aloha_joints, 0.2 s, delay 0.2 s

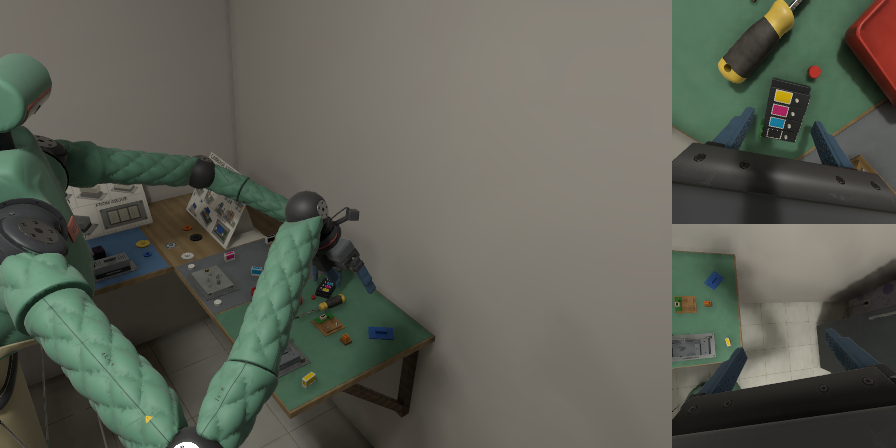R joints 52 62 -34 123 -121 102 19, 719 -408 495, 48 -12 -87, 32 -90 30, 110. L joints 69 28 -92 66 -103 71 -95, 926 189 44, 0 0 -100, -71 70 0, 80. Torso joints 876. Base. Camera 285 -1253 1177, 37 79 -49, 92 -40 4
[1.203, 0.493, -1.605, 1.150, -1.800, 1.243, -1.650, 0.73, 0.912, 1.086, -0.601, 2.155, -2.109, 1.780, 0.336, 1.00, 0.876, 0.000, 0.000, 0.000]

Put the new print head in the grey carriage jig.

[1.183, 0.479, -1.610, 1.119, -1.808, 1.218, -1.661, 0.73, 0.912, 1.086, -0.601, 2.156, -2.109, 1.780, 0.337, 1.00, 0.876, 0.000, 0.000, 0.000]
